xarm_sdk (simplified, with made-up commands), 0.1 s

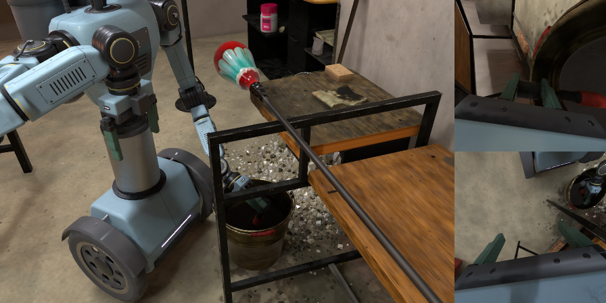R 330 -268 800, 0 0 -100, 0 100 0, 110. L 426 145 301, 88 -16 -44, -39 28 -88, 43. Camera 872 -758 1230, -44 70 -56, 86 50 -6
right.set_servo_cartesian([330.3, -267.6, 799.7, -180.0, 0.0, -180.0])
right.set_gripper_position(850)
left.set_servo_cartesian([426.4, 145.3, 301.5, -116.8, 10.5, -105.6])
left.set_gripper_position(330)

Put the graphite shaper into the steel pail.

right.set_servo_cartesian([330.3, -267.7, 799.5, -180.0, 0.0, -180.0])
left.set_servo_cartesian([427.9, 154.6, 251.0, -125.0, 6.4, -98.3])
left.set_gripper_position(259)
